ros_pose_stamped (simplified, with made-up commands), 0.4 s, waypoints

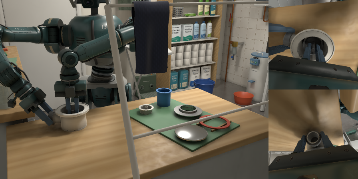R 516 -126 35, -2 59 -81, -100 -4 0, 50. L 509 -42 55, 0 -1 -100, -13 99 -1, 16. Base. Camera 1381 179 444, -94 1 -33, 2 100 -2
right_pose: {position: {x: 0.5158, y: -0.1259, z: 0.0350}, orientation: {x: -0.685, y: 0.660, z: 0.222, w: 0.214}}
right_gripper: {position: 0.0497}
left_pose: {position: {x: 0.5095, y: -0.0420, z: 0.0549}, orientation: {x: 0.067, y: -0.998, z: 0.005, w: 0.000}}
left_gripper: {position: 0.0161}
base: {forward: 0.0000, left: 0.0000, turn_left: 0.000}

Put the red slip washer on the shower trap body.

right_pose: {position: {x: 0.5159, y: -0.1256, z: 0.0349}, orientation: {x: -0.685, y: 0.660, z: 0.222, w: 0.214}}
right_gripper: {position: 0.0439}
left_pose: {position: {x: 0.5107, y: -0.0415, z: 0.0565}, orientation: {x: 0.068, y: -0.998, z: 0.005, w: 0.001}}
left_gripper: {position: 0.0320}
base: {forward: -0.0001, left: 0.0000, turn_left: 0.000}
